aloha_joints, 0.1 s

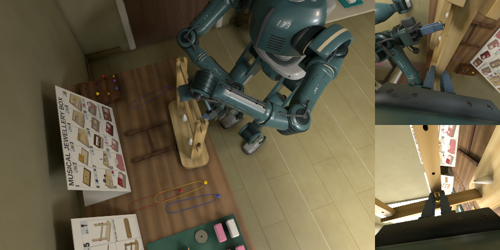R joints 65 2 -103 95 -21 -91 5, 508 97 171, 99 11 -9, -8 -9 -99, 13. L joints 90 23 -64 75 104 -99 -53, 507 52 328, -12 -42 -90, 95 -33 3, 14. Torso joints 367. Base. Camera 796 449 1097, -24 -36 -90, -81 58 -2
[1.567, 0.405, -1.116, 1.302, 1.814, -1.730, -0.929, 0.13, 1.140, 0.033, -1.790, 1.665, -0.363, -1.593, 0.094, 0.12, 0.367, 0.000, 0.000, 0.000]

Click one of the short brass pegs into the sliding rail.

[1.550, 0.403, -1.134, 1.295, 1.801, -1.726, -0.908, 0.00, 1.138, 0.020, -1.784, 1.641, -0.366, -1.608, 0.091, 0.00, 0.366, 0.000, 0.000, 0.000]
